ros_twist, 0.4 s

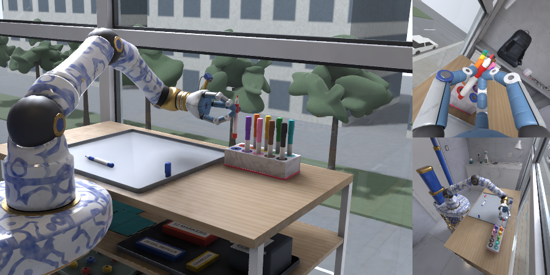R 666 10 936, 30 -95 -5, -95 -30 4, 6, tips 0 -17 146, 5 6 142, -6 6 142. Base. Camera -383 -937 1222, 68 69 -25, 71 -70 2

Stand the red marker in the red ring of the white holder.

twist: {linear: {x: 0.013, y: -0.057, z: -0.014}, angular: {x: -0.05, y: -0.01, z: 0.00}}
gripper: {position: 0.004}
thumb: {thumb_x: 0.000, thumb_y: 0.000, thumb_z: 0.000}
index: {index_x: 0.000, index_y: 0.000, index_z: 0.000}
middle: {middle_x: 0.000, middle_y: 0.000, middle_z: 0.000}
cmd_vel: {linear: {x: 0.000, y: 0.000}, angular: {z: 0.000}}
